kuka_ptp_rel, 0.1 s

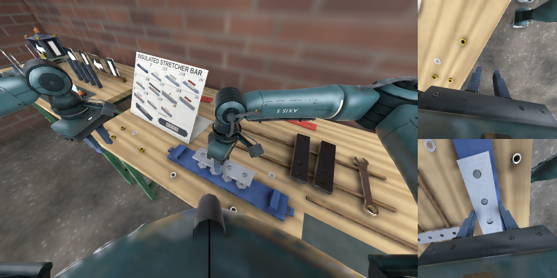R joints 92 25 -93 115 -90 87 30, 363 -43 82, 0 0 -100, -86 51 0, 50. L joints 84 71 -76 114 91 -98 -59, 400 330 127, 0 0 -100, -98 21 0, 26. Torso joints 374. Base. Head 0 46. Camera 110 0 453, 70 0 -72, 0 -100 0

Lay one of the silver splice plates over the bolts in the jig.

R: PTP_REL {A1 -1.03, A2 -0.03, A3 -0.86, A4 -0.17, A5 -1.36, A6 -0.80, A7 -0.07}
R: GRIP(39.6)
L: PTP_REL {A1 0.00, A2 -0.06, A3 -0.01, A4 -0.06, A5 -0.01, A6 -0.02, A7 0.00}
